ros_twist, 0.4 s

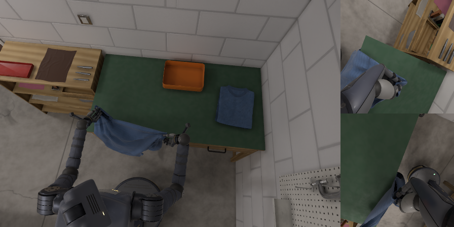R 506 -245 991, 34 86 -37, -14 -34 -93, 0, tips 11 49 121, 22 47 125, 3 52 128, -13 47 122, -27 49 110. L 684 269 950, 90 -36 -24, 9 -38 92, 0, tips 17 -46 123, 23 -56 127, 4 -46 125, -13 -47 121, -27 -49 110. Base. Camera 135 -303 2361, 36 2 -93, 7 -100 0

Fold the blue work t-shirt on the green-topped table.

right_twist: {linear: {x: 0.000, y: 0.000, z: 0.000}, angular: {x: 0.00, y: 0.00, z: 0.00}}
right_gripper: {position: 0.000}
right_thumb: {thumb_x: 0.000, thumb_y: 0.000, thumb_z: 0.000}
right_index: {index_x: 0.000, index_y: 0.000, index_z: 0.000}
right_middle: {middle_x: 0.000, middle_y: 0.000, middle_z: 0.000}
right_ring: {ring_x: 0.000, ring_y: 0.000, ring_z: 0.000}
right_little: {little_x: 0.000, little_y: 0.000, little_z: 0.000}
left_twist: {linear: {x: 0.000, y: 0.000, z: 0.000}, angular: {x: 0.00, y: 0.00, z: 0.00}}
left_gripper: {position: 0.000}
left_thumb: {thumb_x: 0.000, thumb_y: 0.000, thumb_z: 0.000}
left_index: {index_x: 0.000, index_y: 0.000, index_z: 0.000}
left_middle: {middle_x: 0.000, middle_y: 0.000, middle_z: 0.000}
left_ring: {ring_x: 0.000, ring_y: 0.000, ring_z: 0.000}
left_little: {little_x: 0.000, little_y: 0.000, little_z: 0.000}
cmd_vel: {linear: {x: 0.244, y: 0.000}, angular: {z: 0.001}}
